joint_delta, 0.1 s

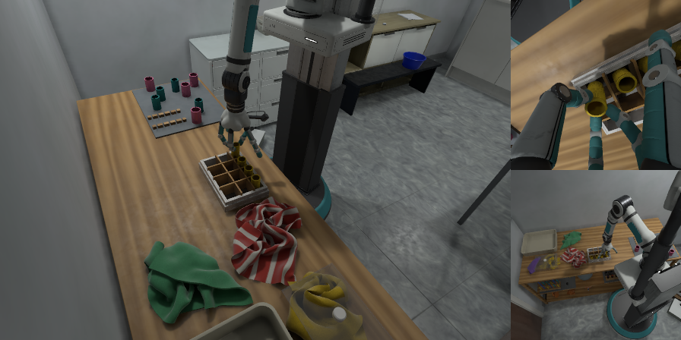R joints -14 53 113 -1 14 21, 488 104 101, 0 0 -100, 99 -12 0, 26, tips 0 -20 146, 100 -33 140, 13 17 146, -12 17 146, -90 -29 145. Torso joints 867. Base. Camera 1054 738 769, -54 -50 -68, -71 70 5

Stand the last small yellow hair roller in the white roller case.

R499534483499483502485t500511495i500500500m494491495r506493496l499500500 B500500500
